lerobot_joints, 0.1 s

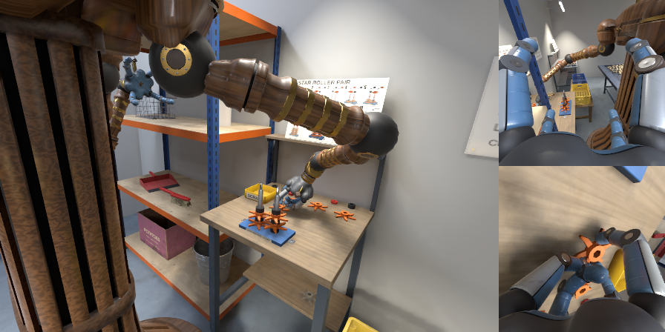R joints 47 75 -112 86 104 -58 -32, 663 -168 10, -14 43 -89, 47 82 32, 5, tips 0 23 146, 47 0 179, 0 47 179, 27 1 109. L joints 89 30 -38 134 151 -97 106, 300 303 550, -6 -100 4, -74 7 67, 195, tips 0 110 179, 110 0 179, 0 -110 179, -110 0 179. Torso joints 401. Base. Camera -200 -653 495, 74 61 -28, 65 -76 4
{"right_j1.pos": 47.1, "right_j2.pos": 74.9, "right_j3.pos": -111.6, "right_j4.pos": 85.9, "right_j5.pos": 103.6, "right_j6.pos": -58.2, "right_j7.pos": -31.6, "right_grip.pos": 2, "right_thumb_x.pos": 0.0, "right_thumb_y.pos": 23.0, "right_thumb_z.pos": 146.1, "right_index_x.pos": 47.4, "right_index_y.pos": 0.2, "right_index_z.pos": 178.8, "right_middle_x.pos": 0.4, "right_middle_y.pos": 47.4, "right_middle_z.pos": 179.0, "right_ring_x.pos": 27.3, "right_ring_y.pos": 1.2, "right_ring_z.pos": 109.3, "left_j1.pos": 89.3, "left_j2.pos": 30.1, "left_j3.pos": -38.0, "left_j4.pos": 133.9, "left_j5.pos": 150.8, "left_j6.pos": -97.1, "left_j7.pos": 106.1, "left_grip.pos": 100, "left_thumb_x.pos": 0.0, "left_thumb_y.pos": 109.7, "left_thumb_z.pos": 178.8, "left_index_x.pos": 109.8, "left_index_y.pos": 0.0, "left_index_z.pos": 178.8, "left_middle_x.pos": 0.0, "left_middle_y.pos": -109.7, "left_middle_z.pos": 178.9, "left_ring_x.pos": -109.8, "left_ring_y.pos": 0.0, "left_ring_z.pos": 178.8, "t1.pos": 401.2, "forward.pos": 0.0, "left.pos": 0.0, "turn_left.pos": 0.0}

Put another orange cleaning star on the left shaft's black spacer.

{"right_j1.pos": 47.1, "right_j2.pos": 74.9, "right_j3.pos": -111.6, "right_j4.pos": 85.9, "right_j5.pos": 103.5, "right_j6.pos": -58.2, "right_j7.pos": -31.6, "right_grip.pos": 1, "right_thumb_x.pos": 0.0, "right_thumb_y.pos": 25.4, "right_thumb_z.pos": 142.1, "right_index_x.pos": 45.5, "right_index_y.pos": 0.2, "right_index_z.pos": 179.3, "right_middle_x.pos": 0.3, "right_middle_y.pos": 45.5, "right_middle_z.pos": 179.5, "right_ring_x.pos": 26.3, "right_ring_y.pos": 0.0, "right_ring_z.pos": 113.2, "left_j1.pos": 89.3, "left_j2.pos": 30.1, "left_j3.pos": -38.0, "left_j4.pos": 133.9, "left_j5.pos": 150.8, "left_j6.pos": -97.0, "left_j7.pos": 106.1, "left_grip.pos": 100, "left_thumb_x.pos": 0.0, "left_thumb_y.pos": 109.7, "left_thumb_z.pos": 178.8, "left_index_x.pos": 109.8, "left_index_y.pos": 0.0, "left_index_z.pos": 178.8, "left_middle_x.pos": 0.0, "left_middle_y.pos": -109.7, "left_middle_z.pos": 178.9, "left_ring_x.pos": -109.8, "left_ring_y.pos": 0.0, "left_ring_z.pos": 178.8, "t1.pos": 401.2, "forward.pos": -0.2, "left.pos": 0.1, "turn_left.pos": 0.0}
